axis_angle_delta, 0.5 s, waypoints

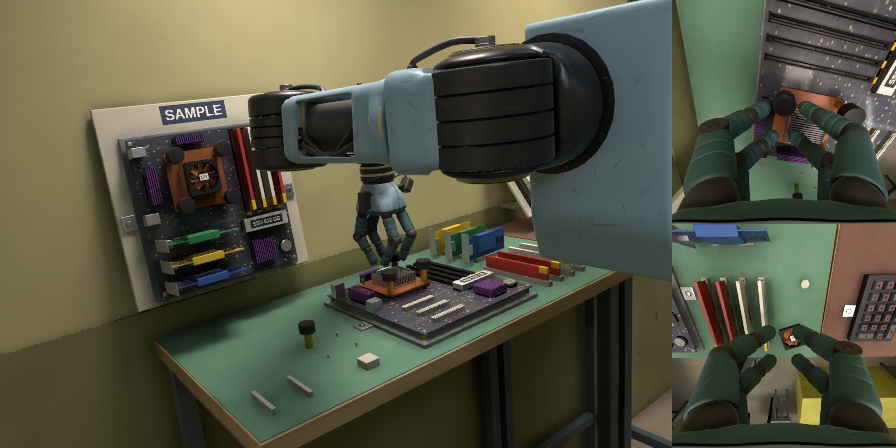R 384 -323 127, 0 0 -100, 0 -100 0, 16, tips 19 -16 131, 19 16 131, -19 16 131, -19 -17 131. L 510 9 73, 0 -1 -100, -98 -19 0, 28, tips 19 22 130, 19 -22 131, -19 -14 131, -19 13 131. Base. Camera -226 592 350, 81 -54 -22, -57 -81 -11

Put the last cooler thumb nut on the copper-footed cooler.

right position: 0.1 -0.2 -0.1; rotation: 0.87 0.34 -0.36 0.1; thumb: 0.0 0.0 0.0; index: 0.0 0.1 0.0; middle: 0.0 0.0 0.0; ring: 0.0 0.1 0.0
left position: 0.0 -0.1 0.7; rotation: 0.39 0.22 0.89 0.6; gripper: 3.2; thumb: -0.1 0.2 0.1; index: 0.0 -0.3 0.1; middle: 0.0 -1.0 0.0; ring: 0.0 1.1 0.0
base: 0.0 0.0 -0.1
